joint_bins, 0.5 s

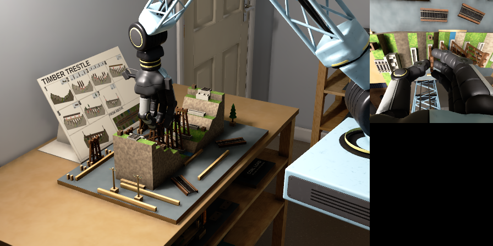R joints -37 36 -36 108 22 44 75, 685 78 174, 2 -9 -100, 9 -99 9, 4, tips 0 -14 176, 30 9 178, 0 14 179, -30 10 177. Torso joints 581. Base. Camera -278 1166 834, 56 -72 -42, -79 -61 -1

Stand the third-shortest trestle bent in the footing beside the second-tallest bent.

129 130 129 129 129 126 127 0 128 128 128 128 128 128 128 128 128 128 128 128 128 128 128 128
